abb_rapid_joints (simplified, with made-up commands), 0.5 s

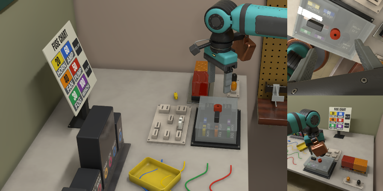R joints 14 -13 106 0 87 122, 506 -108 164, 0 0 -100, 70 -71 0, 70. Base. Camera 334 1137 864, 28 -81 -51, -95 -30 -4
MoveAbsJ [13.6,-13.3,105.9,0.0,87.3,121.6], v10, fine, tool0;
g_MoveTo 70.0;
Set_base [0.0,0.0,0.0];

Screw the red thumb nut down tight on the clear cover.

Stop;
